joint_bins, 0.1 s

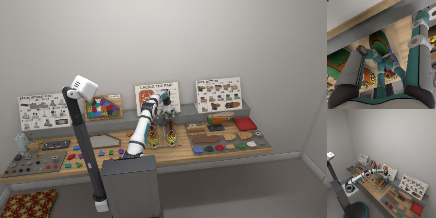R joints 21 58 49 -6 74 147, 719 -283 131, -5 -8 -100, -97 -22 7, 2, tips 0 -11 133, 101 -33 139, 7 9 133, -4 3 134, -99 -32 140. Torso joints 693. Base. Camera -838 -131 1203, 85 -6 -53, -10 -99 -5

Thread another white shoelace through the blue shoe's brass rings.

128 128 129 128 127 125 0 128 128 128 130 127 127 128 128 128 128 128 128 128 128 128 128 128 128 128
